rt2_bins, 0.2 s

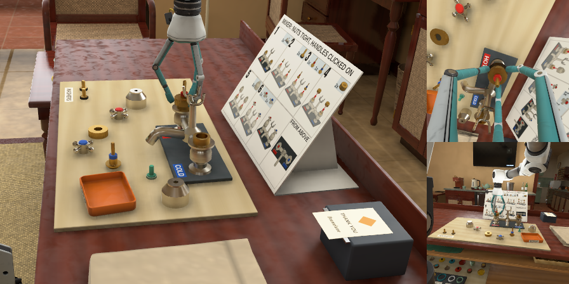R 663 -198 106, 0 0 -100, 96 -29 0, 45, tips 0 -29 199, 24 14 200, -25 16 200. Base. Camera 298 -1375 626, 31 83 -45, 94 -33 6

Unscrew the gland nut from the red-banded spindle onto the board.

0 127 128 129 128 129 44 184 128 127 128 128 128 128 127 129 128 128 128 128
